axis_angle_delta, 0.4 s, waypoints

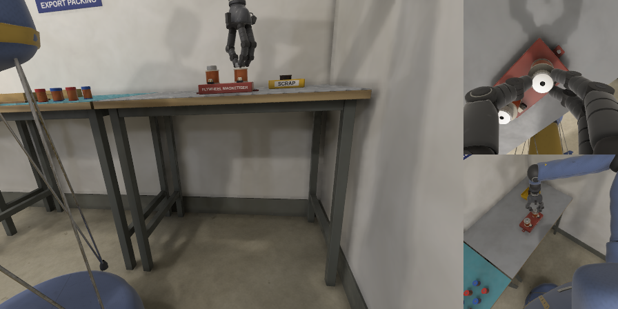R 754 -186 912, 1 0 -100, -31 -95 -1, 27, tips 0 -25 176, 15 25 178, -15 24 178. Base. Camera 12 -720 845, 74 60 -31, 61 -79 -5

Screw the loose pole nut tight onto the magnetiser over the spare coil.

position: 0.1 -0.2 0.0; rotation: 0.01 0.01 -1.00 45.5; gripper: 1.2; thumb: 0.0 1.5 -0.5; index: 0.0 -1.1 -0.3; middle: 0.0 -1.2 -0.4
base: 0.0 0.0 0.0
